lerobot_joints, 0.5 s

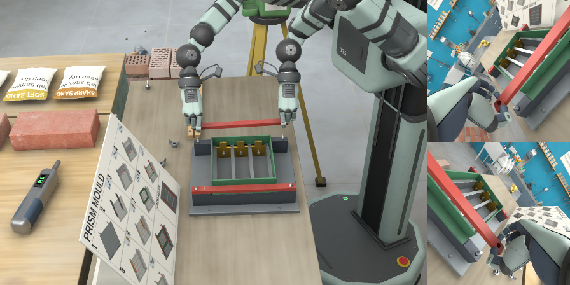R joints 115 10 41 66 9 -37 -72, 613 -25 113, 2 0 -100, 35 94 1, 7, tips 14 25 91, 15 52 92, 5 38 53, -8 36 47. L joints 140 -13 56 116 70 -28 83, 387 68 113, 0 -1 -100, -44 -90 1, 8, tips 15 -24 91, 16 -51 92, 5 -38 53, -8 -36 46. Torso joints 721. Base. Camera 1036 1159 1065, -29 -73 -63, -91 40 -5
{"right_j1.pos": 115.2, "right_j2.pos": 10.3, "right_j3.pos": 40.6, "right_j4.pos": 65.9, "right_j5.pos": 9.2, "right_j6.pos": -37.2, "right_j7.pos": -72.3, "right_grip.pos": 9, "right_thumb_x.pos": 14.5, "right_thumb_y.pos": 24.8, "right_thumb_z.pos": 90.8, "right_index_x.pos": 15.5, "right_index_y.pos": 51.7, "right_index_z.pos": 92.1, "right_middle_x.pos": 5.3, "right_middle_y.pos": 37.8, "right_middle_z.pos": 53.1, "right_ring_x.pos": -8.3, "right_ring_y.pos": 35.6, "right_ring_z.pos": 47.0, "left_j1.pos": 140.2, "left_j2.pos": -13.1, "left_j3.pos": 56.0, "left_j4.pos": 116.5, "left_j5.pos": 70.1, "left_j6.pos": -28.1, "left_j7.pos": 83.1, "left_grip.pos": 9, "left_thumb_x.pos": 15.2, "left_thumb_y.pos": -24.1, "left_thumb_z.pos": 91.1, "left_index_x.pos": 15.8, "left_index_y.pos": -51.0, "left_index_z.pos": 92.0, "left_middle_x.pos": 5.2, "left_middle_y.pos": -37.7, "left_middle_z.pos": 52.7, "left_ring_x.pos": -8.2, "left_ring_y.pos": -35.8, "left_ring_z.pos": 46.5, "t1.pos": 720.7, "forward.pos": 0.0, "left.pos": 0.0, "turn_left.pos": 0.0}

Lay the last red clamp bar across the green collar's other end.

{"right_j1.pos": 115.8, "right_j2.pos": 10.7, "right_j3.pos": 40.6, "right_j4.pos": 66.9, "right_j5.pos": 9.3, "right_j6.pos": -36.8, "right_j7.pos": -72.3, "right_grip.pos": 0, "right_thumb_x.pos": 16.6, "right_thumb_y.pos": 41.4, "right_thumb_z.pos": 81.3, "right_index_x.pos": 18.3, "right_index_y.pos": 34.8, "right_index_z.pos": 81.5, "right_middle_x.pos": 5.3, "right_middle_y.pos": 37.8, "right_middle_z.pos": 53.0, "right_ring_x.pos": -8.2, "right_ring_y.pos": 35.6, "right_ring_z.pos": 46.9, "left_j1.pos": 140.5, "left_j2.pos": -13.1, "left_j3.pos": 56.4, "left_j4.pos": 116.7, "left_j5.pos": 70.2, "left_j6.pos": -28.2, "left_j7.pos": 83.4, "left_grip.pos": 0, "left_thumb_x.pos": 16.2, "left_thumb_y.pos": -42.1, "left_thumb_z.pos": 81.1, "left_index_x.pos": 18.4, "left_index_y.pos": -35.0, "left_index_z.pos": 81.3, "left_middle_x.pos": 5.2, "left_middle_y.pos": -37.7, "left_middle_z.pos": 52.6, "left_ring_x.pos": -8.2, "left_ring_y.pos": -35.9, "left_ring_z.pos": 46.4, "t1.pos": 720.8, "forward.pos": -3.0, "left.pos": -0.6, "turn_left.pos": -0.7}
